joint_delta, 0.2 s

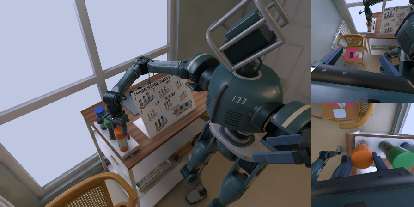R joints 80 58 -84 99 -95 88 13, 471 -300 178, 0 1 -100, 46 -89 -1, 58. L joints 91 101 -36 130 -36 77 -40, 260 249 515, 42 -68 -60, -90 -22 -38, 110. Torso joints 450. Base. Camera 602 356 882, -36 -68 -64, -87 50 -4

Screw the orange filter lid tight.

R501500496499497496782497 L499499500500499500501500 B500500500
